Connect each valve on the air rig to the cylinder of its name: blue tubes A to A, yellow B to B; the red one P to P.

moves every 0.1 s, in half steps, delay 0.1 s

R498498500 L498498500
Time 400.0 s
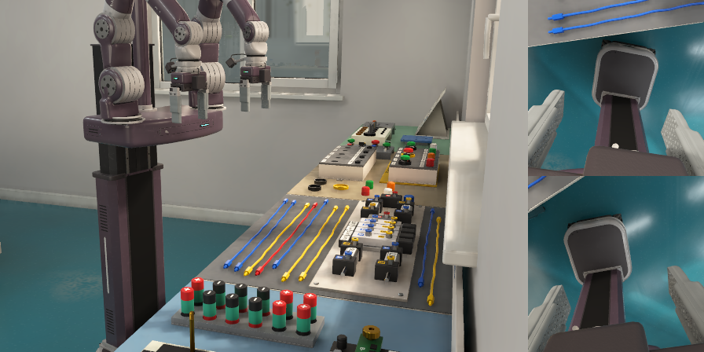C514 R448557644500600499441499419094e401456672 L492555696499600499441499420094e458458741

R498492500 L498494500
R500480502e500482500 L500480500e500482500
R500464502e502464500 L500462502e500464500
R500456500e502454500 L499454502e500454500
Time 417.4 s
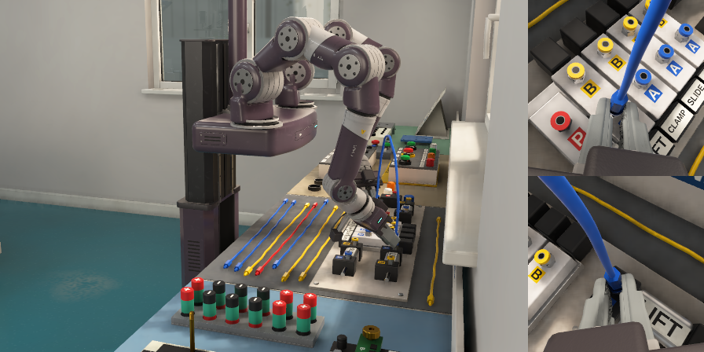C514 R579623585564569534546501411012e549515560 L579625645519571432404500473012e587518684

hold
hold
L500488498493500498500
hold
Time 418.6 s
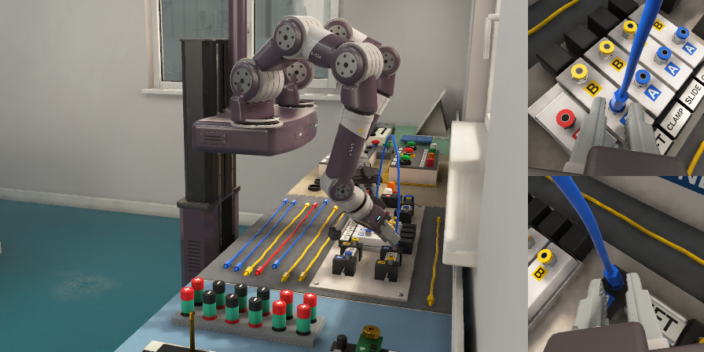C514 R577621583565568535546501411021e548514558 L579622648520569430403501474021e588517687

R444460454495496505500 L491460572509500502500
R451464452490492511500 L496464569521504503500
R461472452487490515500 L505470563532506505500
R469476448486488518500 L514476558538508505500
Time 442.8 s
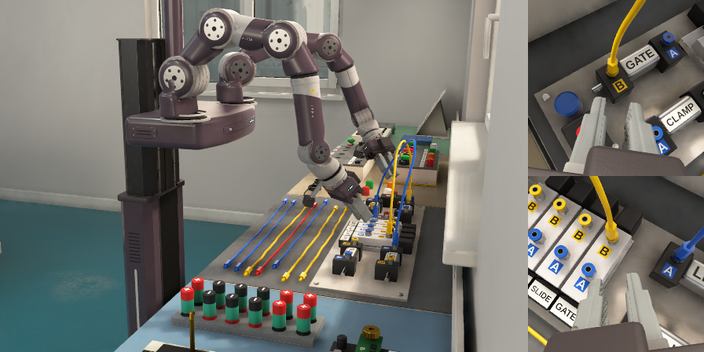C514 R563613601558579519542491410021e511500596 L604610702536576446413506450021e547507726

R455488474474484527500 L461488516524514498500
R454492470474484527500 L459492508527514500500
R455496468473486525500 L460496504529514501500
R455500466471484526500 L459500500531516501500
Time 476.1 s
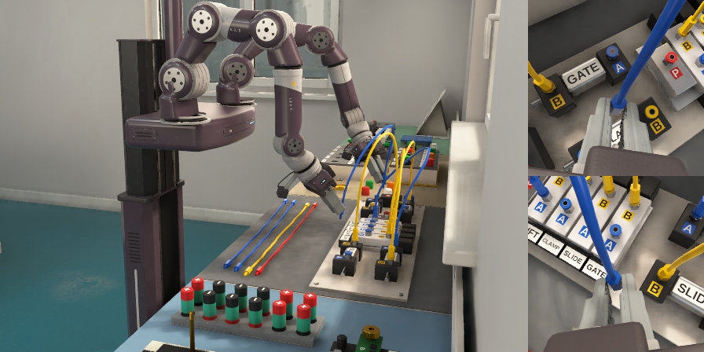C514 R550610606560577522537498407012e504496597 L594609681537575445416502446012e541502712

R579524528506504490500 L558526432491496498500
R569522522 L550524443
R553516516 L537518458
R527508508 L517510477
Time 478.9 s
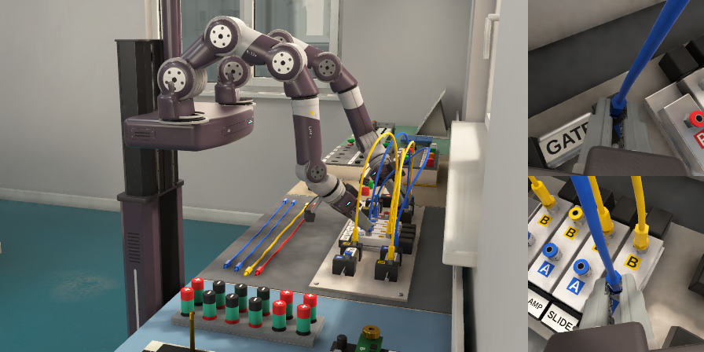C514 R568623611567570524534500406012e513515602 L607622666541570442418501443012e548523703

R496522499 L496522501
R498524500 L498524499
R498524500497502511500
R496524501 L496524501
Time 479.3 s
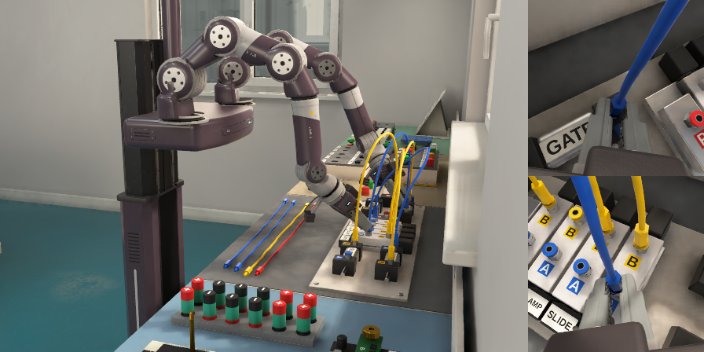C514 R568623611567570524534500406012e514515602 L607622666542570442418501443012e548523703

R496516501500500508500 L498518500503500505500
R498510500501500504500 L498510499503500503500
R498504500 L498504499500500502500
R498498500499500502500 L498498499500500500500
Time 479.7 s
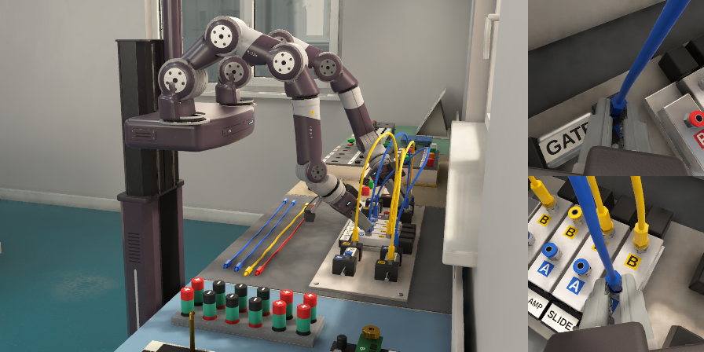C514 R568623611566571524534500406012e513515602 L607622666541570441418501443012e548522703

R498496500500500500500
hold
L498496499
hold
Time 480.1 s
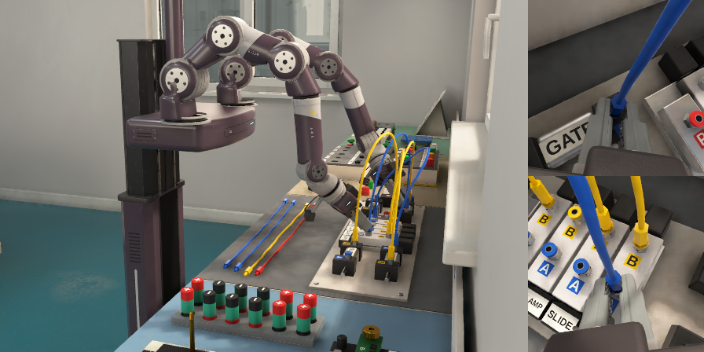C514 R568623611566571524533500406012e513514602 L607622666541570441418501443012e548522703

R498498500500500500512 L498498499500500500512
hold
hold
hold
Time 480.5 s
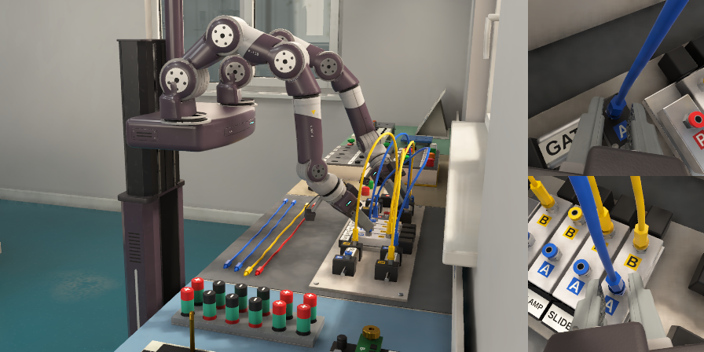C514 R568623611566571524533500406024e513514602 L607622666541570442418501443024e548521703

R496496499 L497496503
R478484493 L484482518
R457470484 L472468536
R441460479497496505500 L462460546504502501500
R437460478493494512500 L457460550511506502500
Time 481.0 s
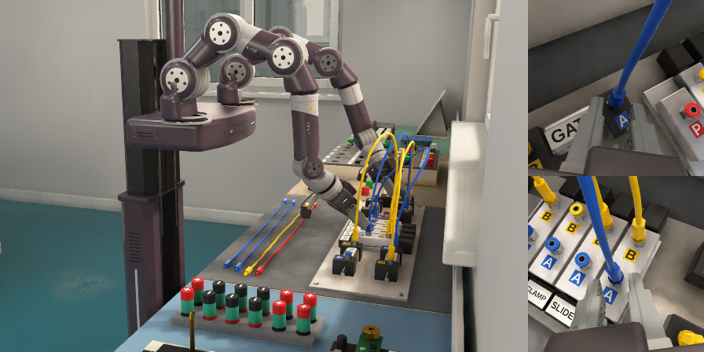C514 R564620610566571523533500406024e511510600 L604619669541570442418501443024e547517706

R448468480487490522500 L460468541521510503500
R456478482482486529500 L467476533528512506500
R461484483480484529500 L468482528532514505500
R459486483481484531500 L466484529532516505500
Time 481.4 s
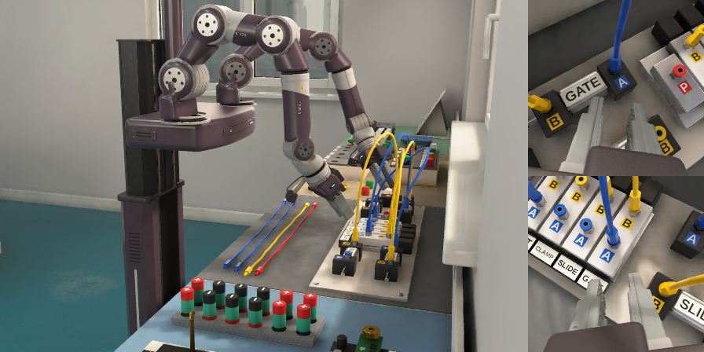C514 R552613606554582521540497408024e507498598 L596612679537578449414507449024e544506709

R456486480481484531500 L460486528534516506500
R453490476478484530493 L458490529534514506493
R451494475478482528500 L454494530534514506500
R448498474478480528500 L449496529534516506500
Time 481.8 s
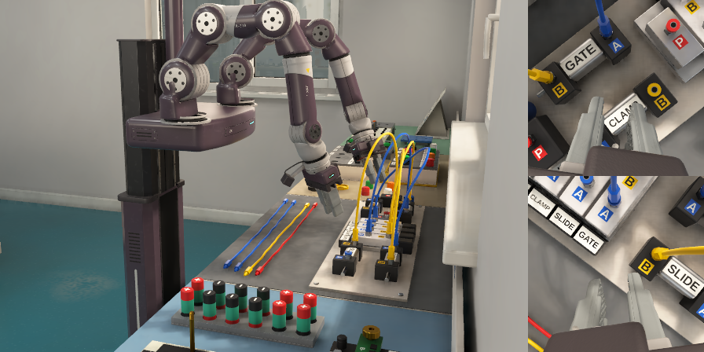C514 R544610602533593514551495414017e507489600 L589610685529589466409514460022e541496706

R445502470478480528500 L445498530534516506500
R445504468478482528500 L445502530534516506500
R441506469476480528500 L439506529536516506500
R441508467476480527500 L439506529536516506500
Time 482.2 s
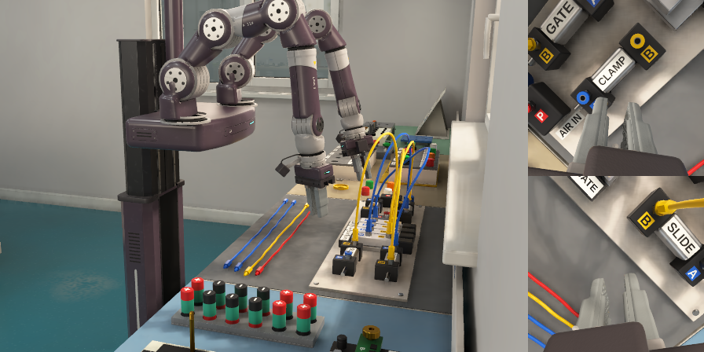C514 R533610596512599503564494423017e511485599 L578610691523596485405519475017e538490703

R441510467475480525500 L437508530536514506500
R439512468475480525500 L435510530538516505500
R441514469475480523500 L437512528538516505500
R443514471475480523500 L439514527536516506500
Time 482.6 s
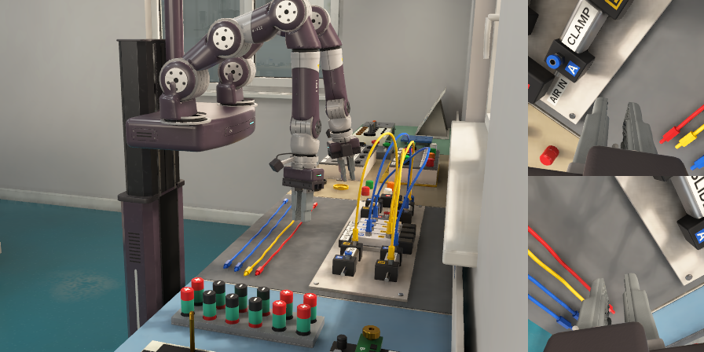C514 R521612589495599487575495434017e514486600 L566611697519598509402520491017e536488696

R448516472474480521500 L441516527537516507500
R450516473474480519500 L445518528536516506500e511528452
R455518476474480519500 L448520525536516506500e512536448
R458522479472480519500e527552528 L454522524534516506500e502546448
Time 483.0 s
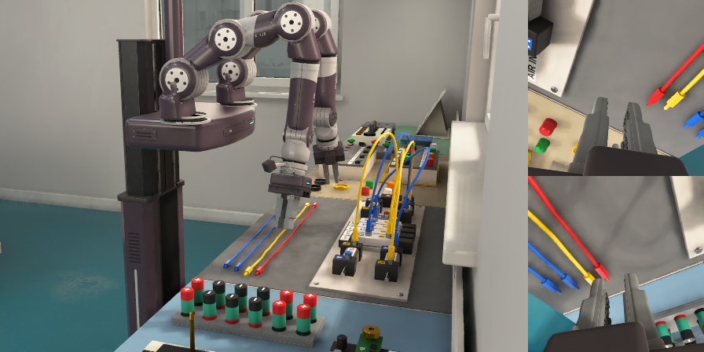C514 R510616583484593468585497447017e517492603 L554615703518593532402516507017e536492687

R462526480471480517500e531564534 L456526523536516506500e499558445
R467530481470482513500e529570534 L462530522536514504500e504566441
R470536485470482513500 L470538520536514504500
R476544487472484513500 L477544516534514504500
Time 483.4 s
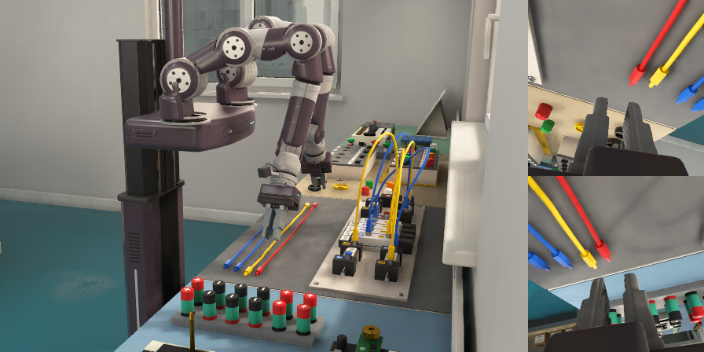C514 R502622579478582448591499460017e523505609 L545621708519583553403509522017e536504676

R483548490480488509500 L483548514526512504500
R488546493485492506500 L490546511517508504500
R493526496 L495528505
R496508499498498500500
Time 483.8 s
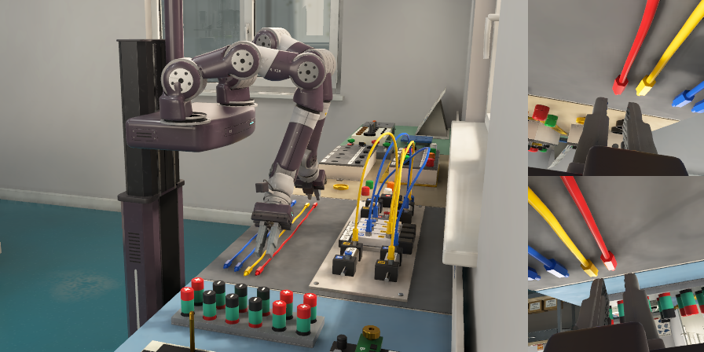C514 R498632577478571434595500468017e526522616 L542630711522571567405500530017e536521667

hold
hold
hold
hold
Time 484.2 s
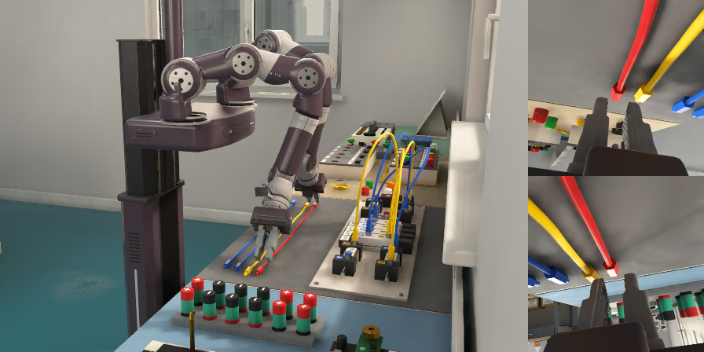C514 R498633576478571433595500469017e526524616 L542632711522571567405500531017e536522667

hold
L500498502
hold
L498498500
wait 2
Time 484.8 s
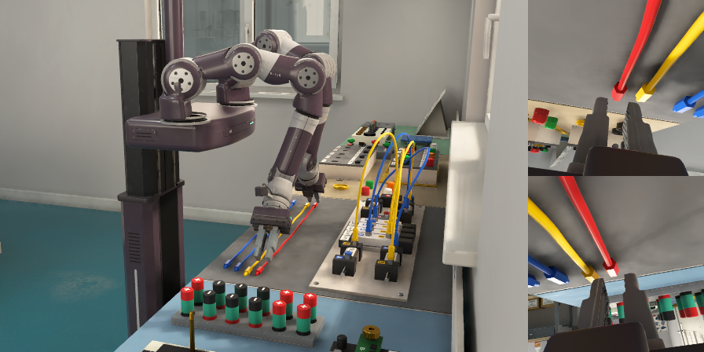C514 R498633576478571433595500469017e526524616 L542632711522571567405500531017e536522667

R496504501 L503514514
R493508498 L506526523
R493514489 L503520520
R494518483 L500506508
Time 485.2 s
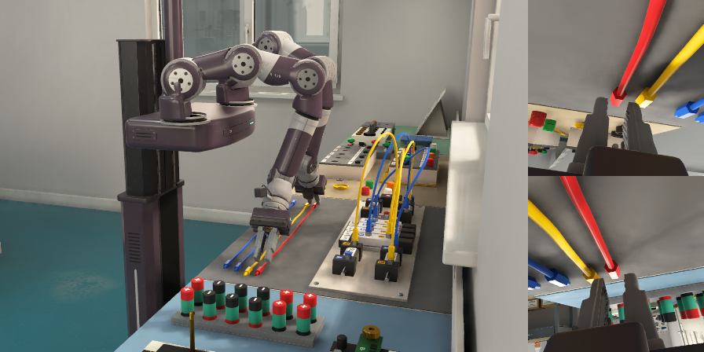C514 R497634576478571433595500469017e526525616 L543635714521571567405500531017e538525670

R494518483 L501502504
R493512487 L501504506
R496506493 L502506508
hold
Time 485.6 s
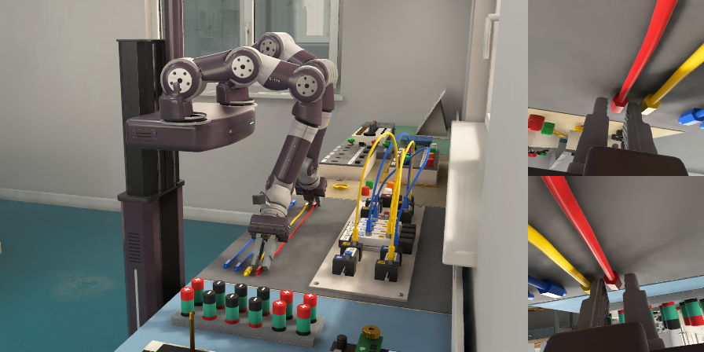C514 R496637573478571433595500469017e525529612 L543636715522571567405500531017e539527672

R500500500 L499500502
R498500500500498500483 L498498500500502498483
hold
L498498500500500500500
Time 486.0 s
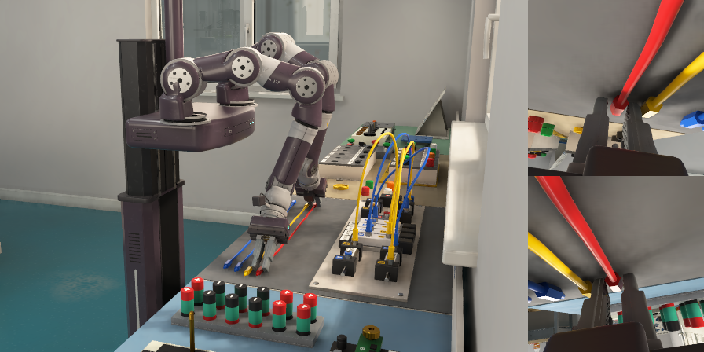C514 R497638573478571433595500469012e525529611 L543637716522571567405500531013e539527672

hold
R498496500500502498500 L498496500
R500482502503504495500 L499482502493496504500
R503468505508508490500 L500468502485492506500
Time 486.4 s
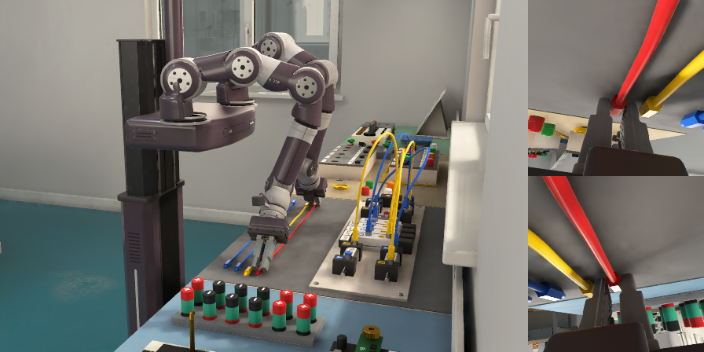C514 R496638573479571433595500469012e525529611 L543636716522571567405500531012e539527672

R507462511513512485500 L505462505475488508500
R510462516517516484500 L508462506469486510500
R515464521519518483500 L513462509467484508500
R520466524519520485500 L515464511466482506500
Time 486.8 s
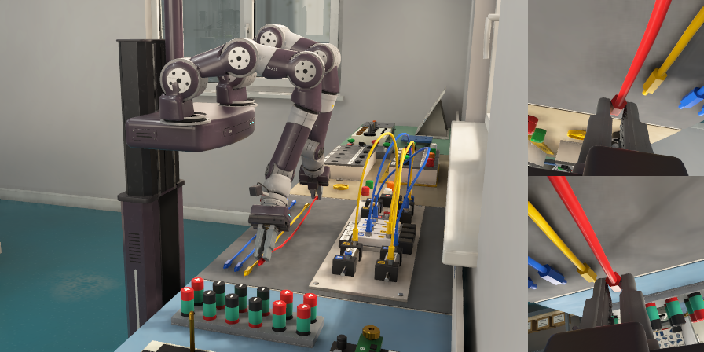C514 R498631575481578441592493462012e524518608 L545629717513582556403499524012e542513682

R523468527519520485500 L517466512468482504500
R525468533519520487500 L517468512467480500500
R528470538520520489500 L519470512467480498500
R533472541518520489500 L522472513468480495500
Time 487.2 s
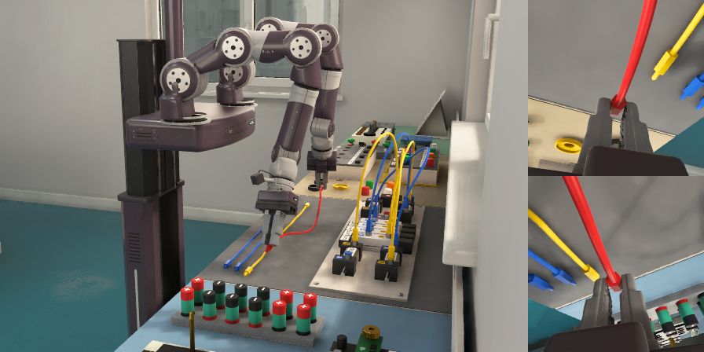C514 R503624580482587454584490447012e521504607 L549623719505593535401501511012e543499699

R536474545518520489500 L524474515468480494500
R539476548518520489500 L526476514467480492500
R541478552518522491500 L526476514469482491500
R542478556518522491500 L528476514469482489500
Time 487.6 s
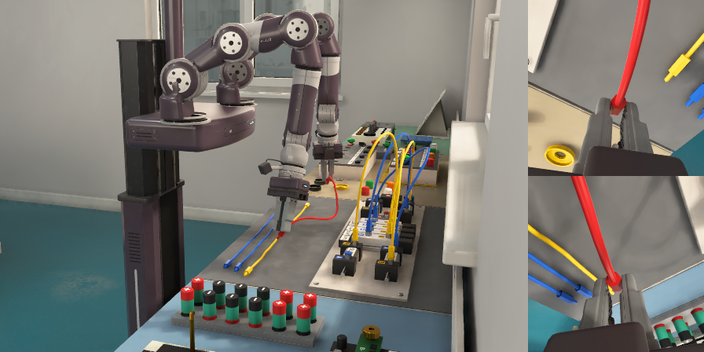C514 R511618590483593468575491435012e519494609 L554617722505599513400506496012e540491714

R545480557518522489500 L532478513468482487500
R548482560518522489500 L530480513468482487500
R550484562518524487500 L532482513470482487500
R553484563518524487500 L534482514470482487500
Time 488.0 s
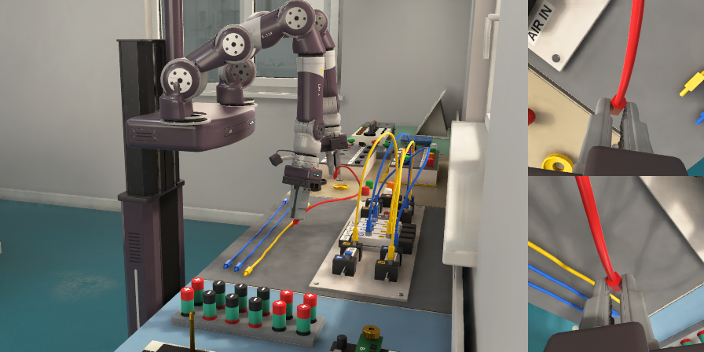C514 R521614601486597482563495422012e518488613 L561613725513599491403511481012e535489725

R555486565515526486500 L536484514470482487500
R558486568515526484500 L538484513468480487500
R556488569514526480500 L540486511470482485500
R558490568515526476500 L540488511471482484500
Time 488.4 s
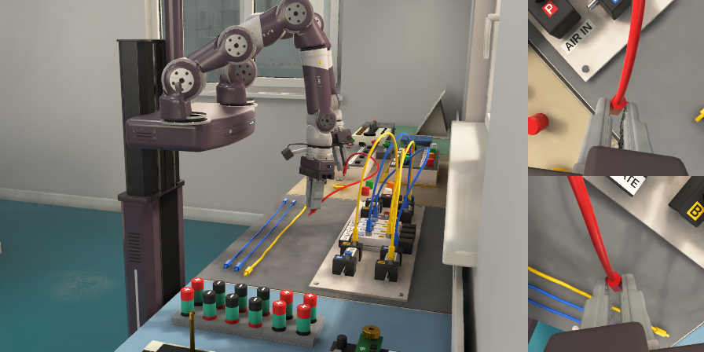C514 R534610615494600494547497412012e517486619 L569610728524593472408514464012e533491735

R555492565512526474500 L539490509472484488500
R554492561510526473500 L539490509475484490500
R551496556510524473500 L534494506477486491500
R545498551509522471500 L532496503482488492500
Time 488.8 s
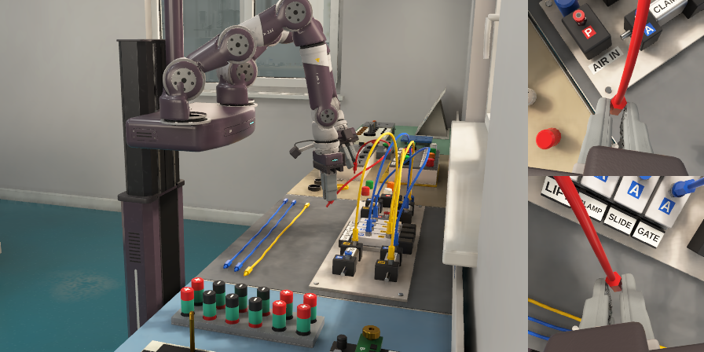C514 R546609628512599501529497404012e516485626 L578608730536583457414513451012e533496742

R542500547507520469500 L532498496484488494500
R544500545505518468500 L533500490485488496500
R546502544504518466500 L531502484485490497500
R546506544504518464500 L530504478487490499500
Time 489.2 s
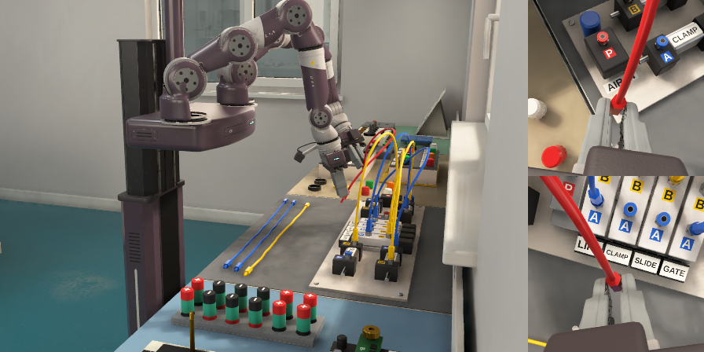C514 R557608638533594502513498401012e516487633 L586608730544575451419509442012e535501744

R545508541504516464500 L531504474490490500500
R544510537504514464500 L532506470492490502500
R545510532504512464500 L531506468493492504500
R545512526503510462500 L531510468495492503500
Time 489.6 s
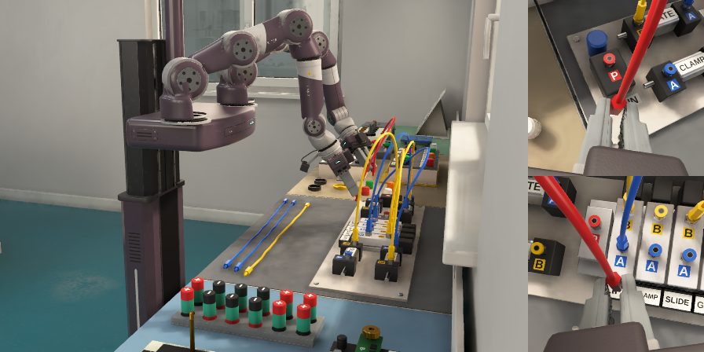C514 R567610647556583499501498400012e517494642 L593610725547571448423504436012e539506741

R557516521502508473500 L542512463496494501500
R572522517501504487500 L555518454
R570522510 L553520454
R558520502 L544516462
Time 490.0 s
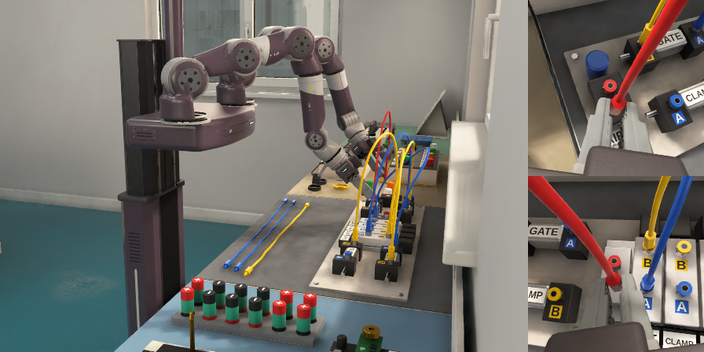C514 R580613652570571496494500400012e520505647 L602613717547571447426500433012e544511735

R531512499 L523508478
hold
R498498500
hold
